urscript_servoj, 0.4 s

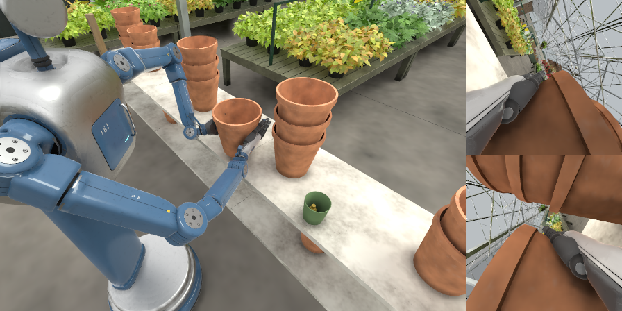R joints 49 -4 -92 65 -141 -27 -65, 565 468 1125, -44 85 30, 87 48 -8, 41, tips 80 146 107, 38 200 143, 6 218 145, -25 206 138, -56 174 122. L joints 32 79 -99 118 110 90 60, 541 486 1124, 88 -39 28, -43 -90 7, 42, tips 78 -147 107, 38 -204 137, 6 -218 145, -25 -205 138, -56 -169 128. Torso joints 590. Camera 640 -580 1863, -9 73 -68, 99 10 -3
servoj([0.8494, -0.0651, -1.5979, 1.1319, -2.4553, -0.4699, -1.1276]) # right
rq_move(178) # right
set_thumb([0.080, 0.146, 0.107]) # right
set_index([0.038, 0.200, 0.143]) # right
set_middle([0.006, 0.218, 0.145]) # right
set_ring([-0.025, 0.206, 0.138]) # right
set_little([-0.056, 0.174, 0.122]) # right
servoj([0.5666, 1.3708, -1.7215, 2.0568, 1.9155, 1.5655, 1.0497]) # left
rq_move(176) # left
set_thumb([0.078, -0.147, 0.107]) # left
set_index([0.038, -0.204, 0.137]) # left
set_middle([0.006, -0.218, 0.145]) # left
set_ring([-0.025, -0.205, 0.138]) # left
set_little([-0.056, -0.169, 0.128]) # left
set_torso([0.590])

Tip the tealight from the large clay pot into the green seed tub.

servoj([0.7065, 0.0449, -1.4715, 1.3530, -2.4456, -0.3622, -1.2514]) # right
rq_move(181) # right
set_thumb([0.072, 0.148, 0.108]) # right
set_index([0.038, 0.203, 0.137]) # right
set_little([-0.056, 0.169, 0.127]) # right
servoj([0.6042, 1.3072, -1.7597, 2.0914, 1.8288, 1.5635, 1.0452]) # left
rq_move(177) # left
set_thumb([0.077, -0.148, 0.107]) # left
set_ring([-0.025, -0.206, 0.138]) # left
set_little([-0.056, -0.172, 0.121]) # left
